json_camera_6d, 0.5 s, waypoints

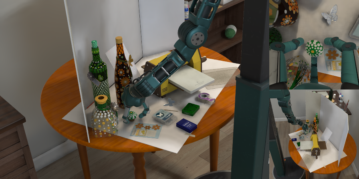R -13 109 1812, -7 71 70, 52 63 -58, 60, tips 0 -38 152, 33 19 152, -33 19 152. Camera 1074, -8 -85 -53
{"arm": {"position": [-0.013, 0.109, 1.812], "rotation": [0.851, -0.324, 0.413, 0.520, 0.628, -0.580], "gripper": 0.060, "thumb": [0.000, -0.038, 0.152], "index": [0.033, 0.019, 0.152], "middle": [-0.033, 0.019, 0.152]}}

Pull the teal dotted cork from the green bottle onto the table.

{"arm": {"position": [-0.021, -0.046, 1.700], "rotation": [0.781, -0.384, 0.493, 0.616, 0.606, -0.503], "gripper": 0.061, "thumb": [0.000, -0.038, 0.152], "index": [0.034, 0.019, 0.152], "middle": [-0.034, 0.020, 0.152]}}
